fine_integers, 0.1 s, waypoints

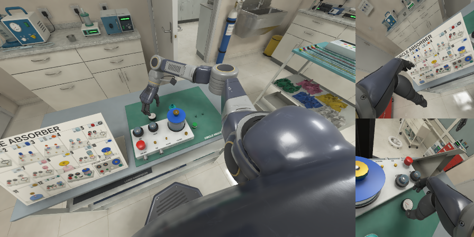R 542 -135 118, -1 0 -100, -41 91 0, 62, tips 15 8 125, 24 85 126, 6 85 126, -10 40 66, -21 39 60. L 320 371 309, 0 0 -100, -100 0 0, 96, tips 15 12 123, 21 -106 124, 4 -106 125, -13 -107 122, -28 -104 102. Base. Head -30 54. Camera 97 -36 627, 51 -30 -81, -50 -86 0
54169,-13530,11810,6591,-30653,-16,6193,1484,794,12452,2371,8483,12558,632,8492,12570,-1001,4037,6636,-2111,3933,5959,31967,37052,30860,22196,-22183,-7,9600,1503,1200,12308,2110,-10567,12423,400,-10621,12530,-1255,-10690,12154,-2815,-10437,10222,0,0,0,-5280,9410

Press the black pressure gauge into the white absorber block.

55704,-12605,8830,7797,-30438,51,6146,1501,788,12445,2369,8503,12558,628,8512,12573,-1039,3966,6583,-2125,3946,5907,31939,37076,30897,22199,-22189,4,9600,1503,1200,12308,2110,-10567,12423,400,-10621,12530,-1255,-10690,12154,-2815,-10437,10222,11,13,8,-5230,9413
